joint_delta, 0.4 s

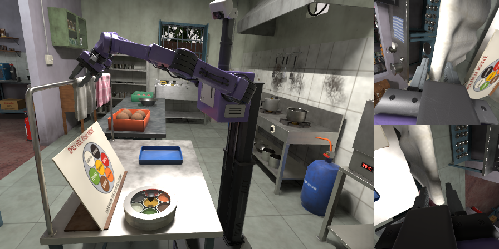R joints 114 12 78 48 -59 -96 -16, 717 -127 482, 47 -8 -88, 86 -15 48, 37. L joints 111 12 81 52 -72 -75 -35, 747 63 480, 65 -11 -75, -74 13 -66, 36. Torso joints 842. Base. Camera 534 1031 573, -27 -92 -28, -96 26 6

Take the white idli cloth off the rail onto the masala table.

R500500500499501500499496 L501500500499501499499494 B500500500
